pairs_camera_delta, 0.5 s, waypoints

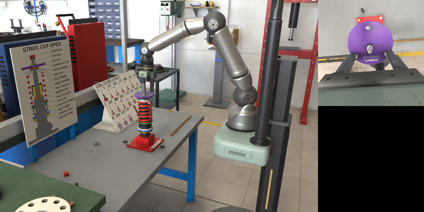R -59 -76 1533, 1 94 34, 43 -31 85, 83. Base. Camera 1483, -1 -94 -34

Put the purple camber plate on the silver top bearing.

position x=+0 y=+0 z=+0 rotation rx=+0.2 ry=+0.1 rz=-0.5 grip=+13 | base forward=+0 left=+0 turn_left=+0.0
